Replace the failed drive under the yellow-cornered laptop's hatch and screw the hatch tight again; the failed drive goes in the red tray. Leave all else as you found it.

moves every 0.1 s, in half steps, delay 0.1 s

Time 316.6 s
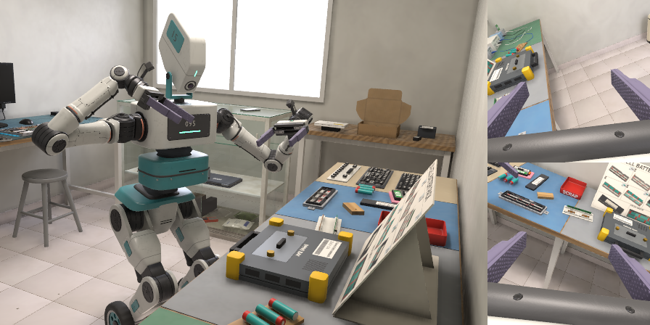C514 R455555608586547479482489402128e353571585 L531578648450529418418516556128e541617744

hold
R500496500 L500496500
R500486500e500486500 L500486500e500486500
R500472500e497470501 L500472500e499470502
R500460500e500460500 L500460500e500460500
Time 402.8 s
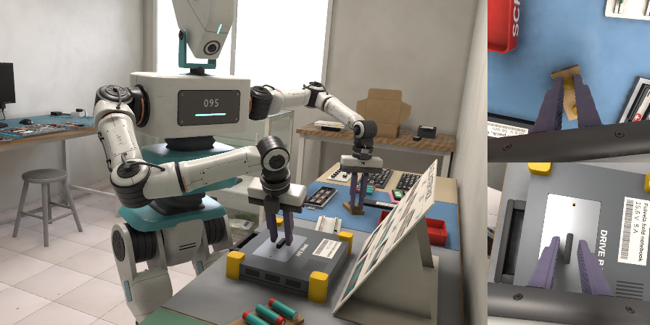C514 R529614506517591538591500458028e445571473 L601622602500600500400500504017e566533665

hold
hold
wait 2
R500490500
R501480498
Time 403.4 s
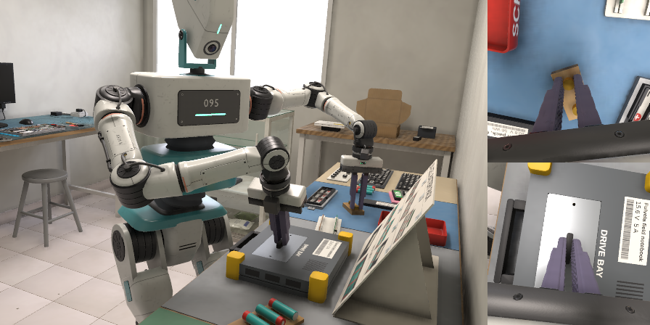C514 R529614506517591538591500458009e445571473 L601622602500600500400500504017e566533665

R512472495
R524472491
R535482483
R544494479
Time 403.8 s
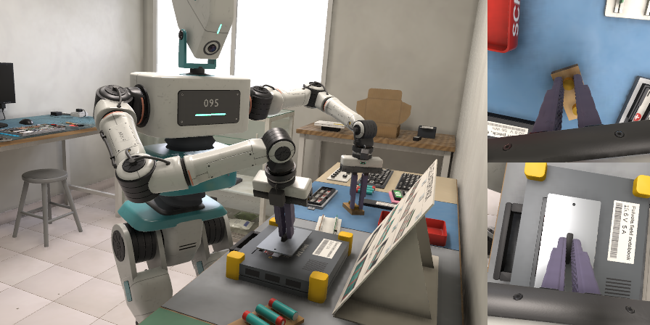C514 R533608504517591538591501458009e448568473 L601622602500600500400500504017e566533665

R550498478
R551498476
R557502473
R561504470
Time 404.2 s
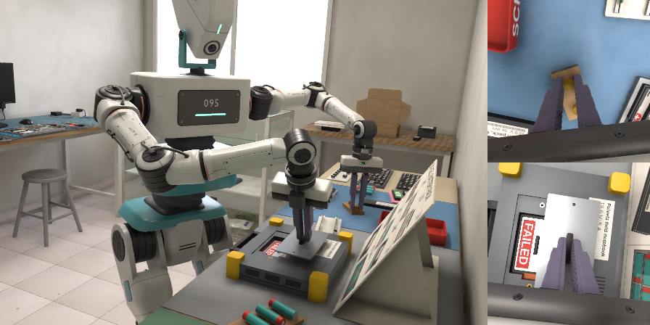C514 R543608499517591539591501458009e457563476 L601622602500600500400500504017e566533665

R543512481
R518518492
R505520496
R501516498498500499519
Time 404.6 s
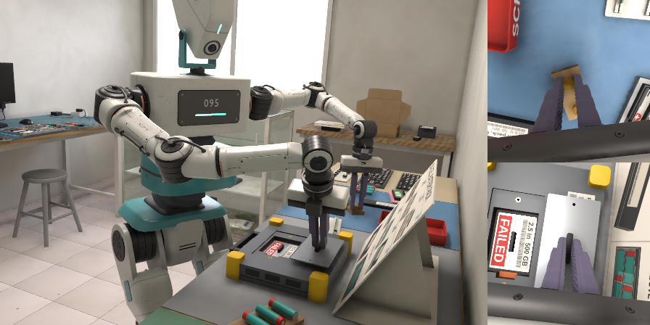C514 R551611496517591538591500458009e466559482 L601622602500600500400500504017e566533665

R500510500
R500504500
hold
hold
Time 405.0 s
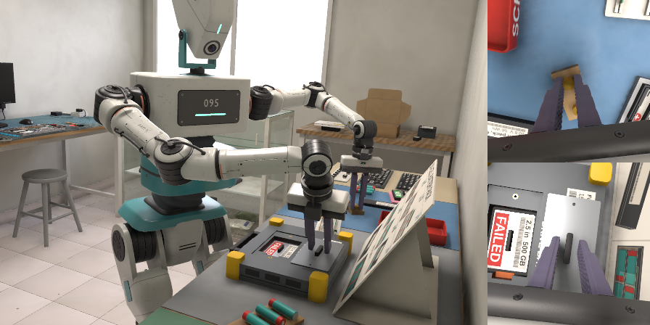C514 R551613496517591537591500458028e466560482 L601622602500600500400500504017e566533665

hold
hold
hold
L500500500500500500511
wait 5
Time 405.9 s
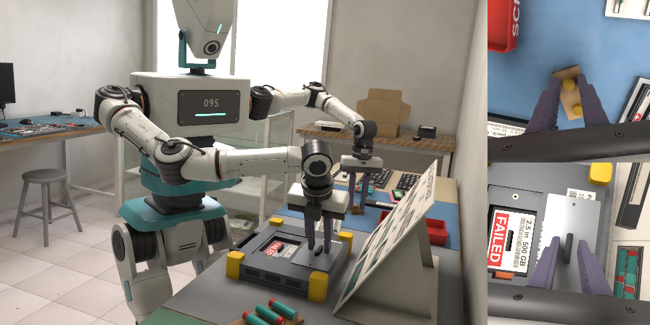C514 R551613496517591538591500458028e466560482 L601622602500600500400500504028e566533665

R499486502 L500486500
R497458501 L500460500
R482448499500510500500 L496438495
R452460495500524500500e437520457 L487430483498502499500
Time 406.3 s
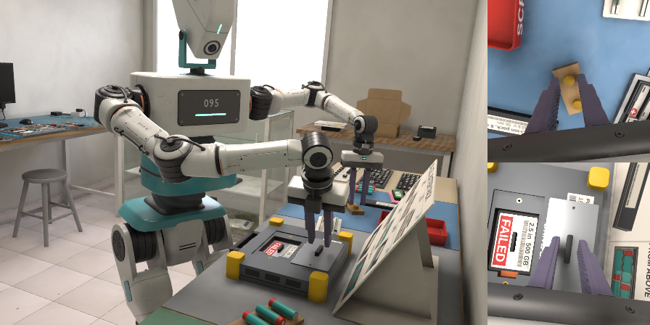C514 R551607496518591537590500457028e465558481 L601616602501600500400500504028e565533666

R428474493500534500500e409540450 L481430473
R412484493499540497500 L467446453497504498500
R401492496502544497500 L451468433496508495500
R395496495505548496500 L440482420496510495500
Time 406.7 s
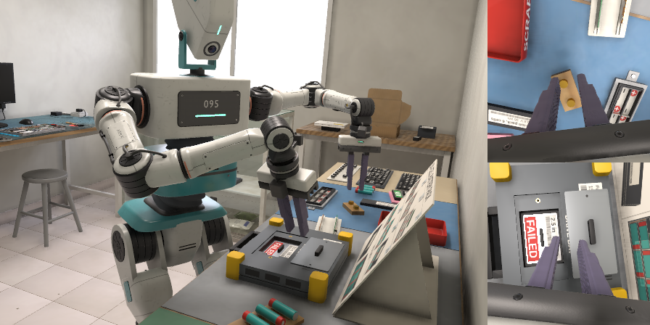C514 R534602495529591530575498434028e447564471 L595603594502600498400502507028e565534666

R388498494507552495500 L439486414496512495500
R392500496507550495500 L437490413494512494500
R401500496508544493500 L435490412493512496500
R430512497507530495500 L433492411492510498500
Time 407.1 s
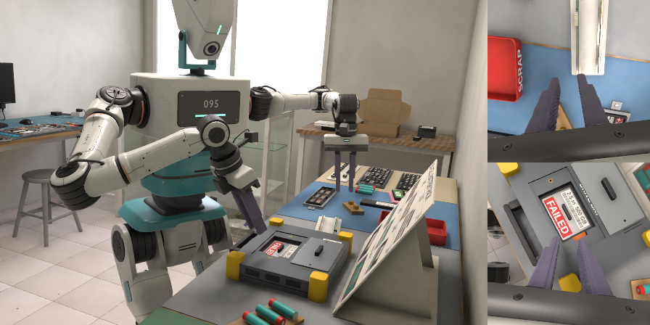C514 R510601494543588520546498411028e417571466 L581600575507600494402508516028e574537656

R467528497505516499500 L434492409491510499500
R490526497 L434494409492512502500e544514408
L433496408491512504500
L432494410488512505500
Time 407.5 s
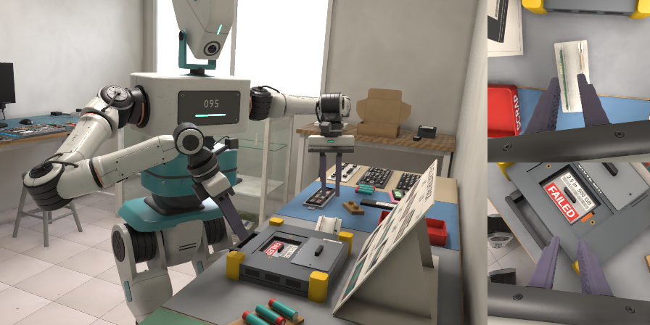C514 R503605493547587518535500406028e402573469 L567598556506599488403509523028e584541637

L432496410486512508500
L432496410485512510500
L430498409486512513500
L428498408483512513500e501512422
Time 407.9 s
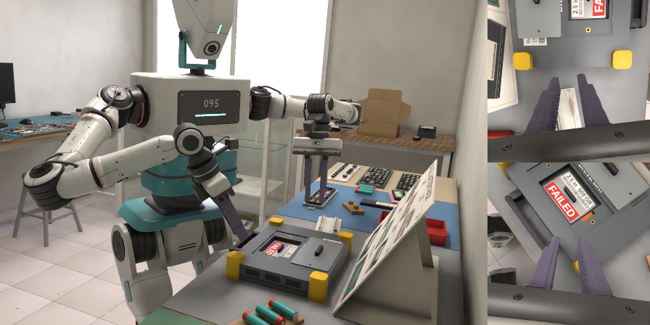C514 R503605493547587518536500407028e402573469 L551597536499598478405506531028e589545617

L430498409483512513500
L432496413484512512500
L435500417484512512500
L453512441486508508500
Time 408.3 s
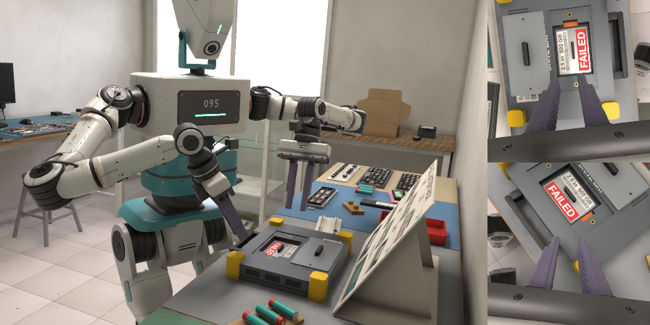C514 R503605493547587518536500407028e402573469 L536597516487594468408501540028e588548599

L477526471493504505500
L493524492
hold
L500502500498500499500
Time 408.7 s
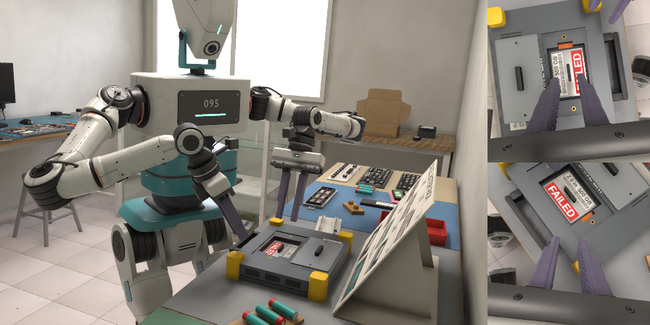C514 R503605493547587518536500407028e402573469 L531601510483592465409500542028e587553593

hold
hold
R507510504 L499512495
R515522506 L495528485
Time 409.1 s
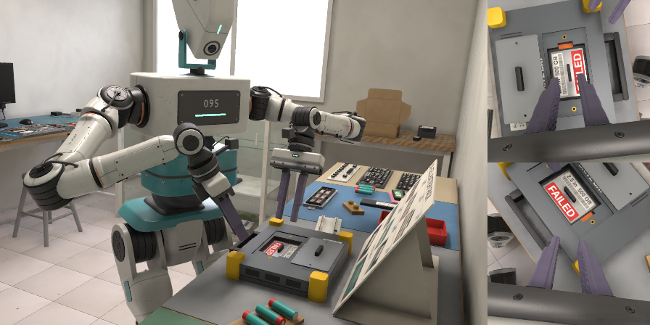C514 R504605493547587518536500407028e402573469 L531601510484592464409500542028e587553593

R521530507 L492536482
R521532507 L492538482
R515526506 L492538482
R506520501 L490538481
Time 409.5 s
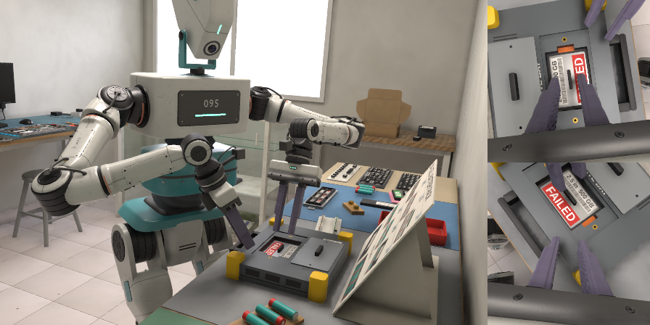C514 R508612495546587518536500407028e406576470 L529609506483592464409500542028e585556590

R500516500 L495534485
R498516499 L499530495500500500472
R500512500 L500520500
L500510500
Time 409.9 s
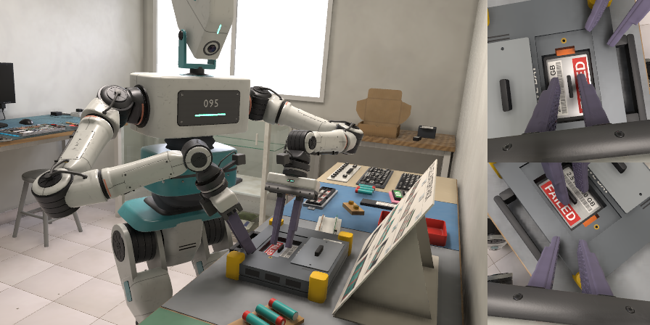C514 R508614495547586518536500407028e405577471 L528616503484592464409500542028e583560588

hold
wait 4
L501496498
L501490498
L501484498
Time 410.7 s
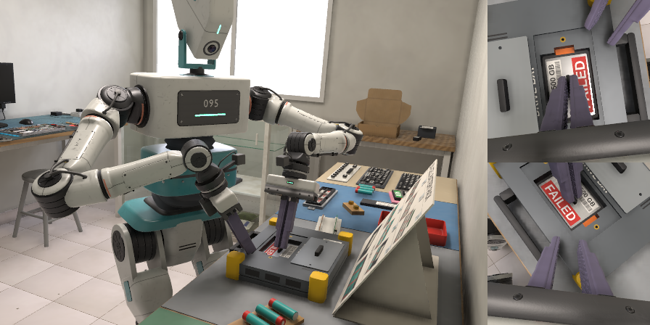C514 R508614495547586518536500407028e405577471 L528617503484592464409500542005e583561588

L501476498
L501470498
L501462498
L502480501e505480499
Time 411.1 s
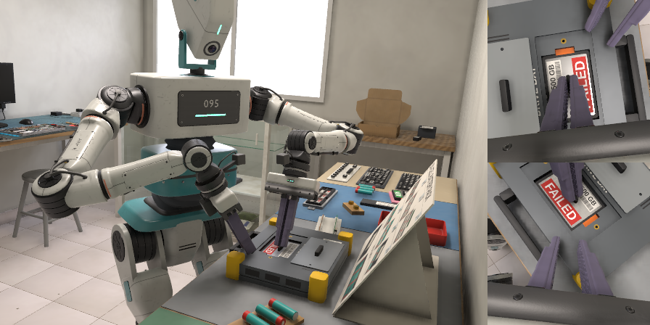C514 R508614495547586518536500407028e405577471 L528614503483592464409500542005e584560588

L502488501e504486500
L500492500
hold
L500500500
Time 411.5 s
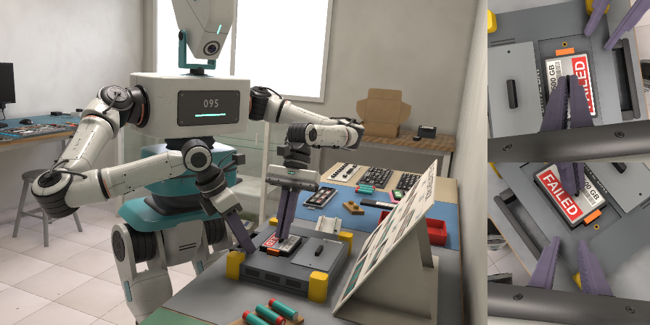C514 R508614495547586518536500407028e405577471 L528611503484592464409500542005e584557587

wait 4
L503502499
hold
hold
hold
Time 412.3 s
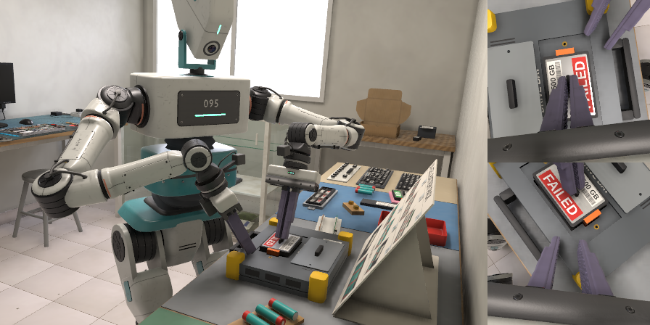C514 R508614495547586518536500407028e405577471 L528611504484592464409500542005e584557587

R500488500 L503470499
R499462497 L510446503502496501500
R496436479500498500500 L543450525506482501500
R490430457499496502500 L581470549509466501500
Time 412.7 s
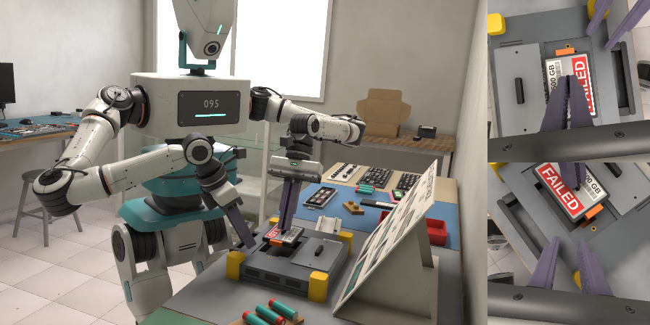C514 R508609494547587518536500407028e406576470 L530604504484592465408499539005e585554587

R486446432498494503500 L601486558509456501500
R483468414497492505500 L606496561512452500500
R479478405497492505500 L608500562512452500500
R480480403498492503500 L609502563508452498500
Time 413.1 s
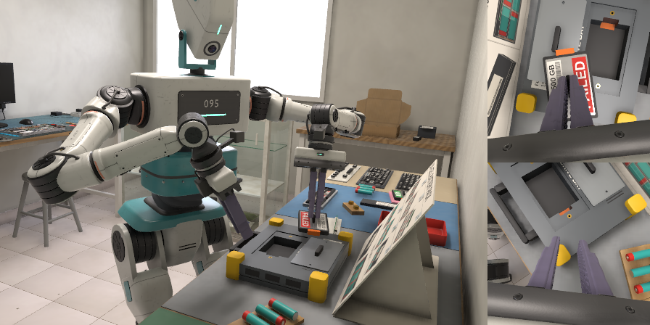C514 R504598478543588519540500409028e406568466 L552601517495595468400497507005e589550603

R481482404498492503500 L609502563506452497500
R479480405497492505500 L608500562506452497500
R479480407497492505500 L609500563505450496500e493480565
R481482413498492503500 L609500563503450495500e490482561
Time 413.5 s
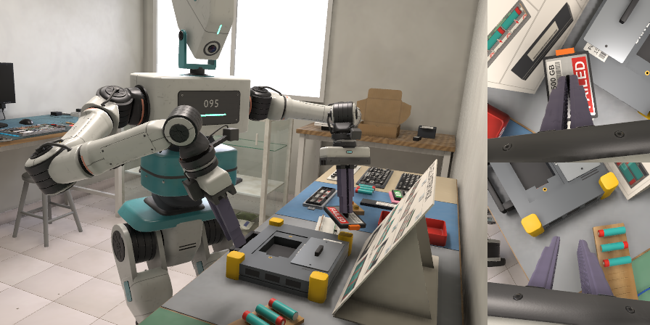C514 R500594457539590521546500411028e406562464 L577601531507596473405499470005e589547619

R485486429496494502500 L610500561500452496500e488486558
R489492450496496502500 L609500560499452495500e486488552
R496496475 L609498563498452492500
L610498561496450491500
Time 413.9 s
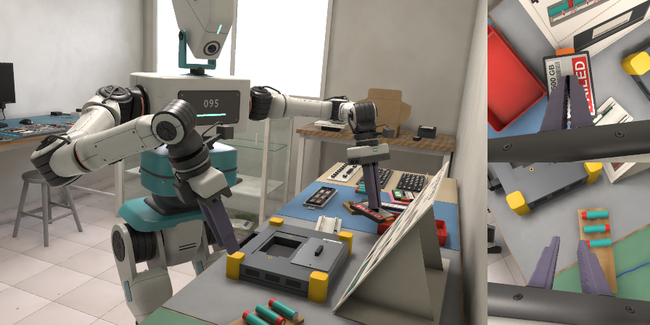C514 R497591443537590522550500414028e410558462 L601601545520596478423502437005e586544633

L608498562495452493500
R500502500500500500500 L608498562493452492500
L601500558492456491500
L587504550493462492500
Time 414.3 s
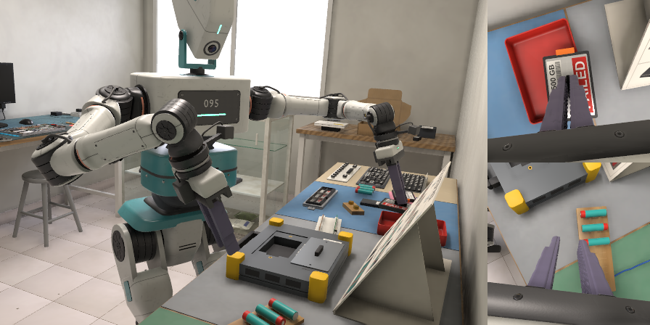C514 R497591443537591521550500414028e411557462 L625601558532593484451502413005e583542641

L556514532496476495500
L523526513498490496500
L505520503
L500506500500500500500
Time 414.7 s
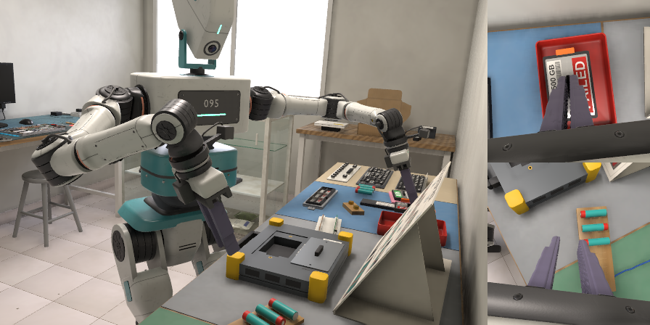C514 R497591443537591521550500414028e411557462 L635605564538592486465500406005e582542643

hold
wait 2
L498500499
L497500498
hold
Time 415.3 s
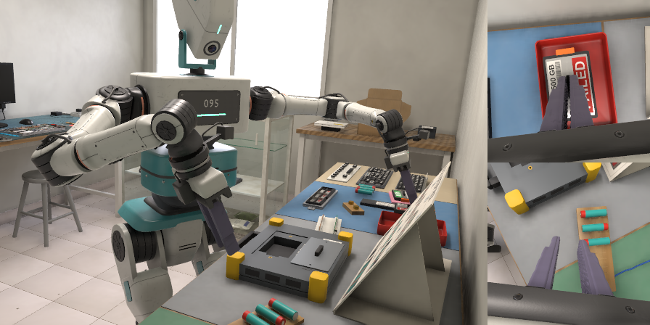C514 R497591443537591521550500414028e411557462 L635605564537592486465500406005e582542643

hold
hold
L500520496
L502542489
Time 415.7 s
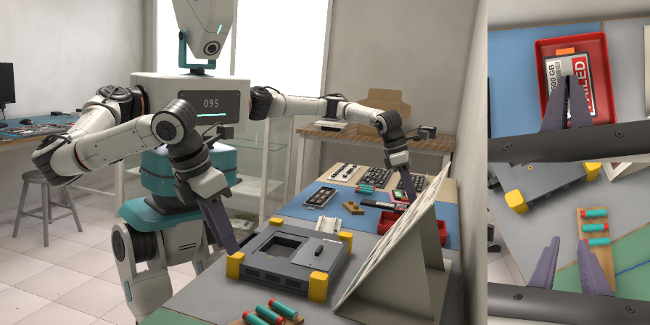C514 R497591443537591521550500414028e411557462 L635606564537592486465500406005e582542643

L503552486
L503550488
L501540494
L499530497500500500523
